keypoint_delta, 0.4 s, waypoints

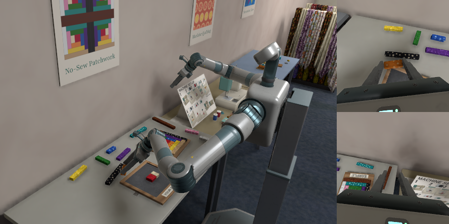R 92 793 1955, -50 82 28, 49 0 87, 45. L -163 1007 1293, -61 79 4, 6 0 100, 69. Base. Camera 1106, 3 46 89, 100 -7 0

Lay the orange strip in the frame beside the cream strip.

R500500500 L595508513557501548484501579 B500500500
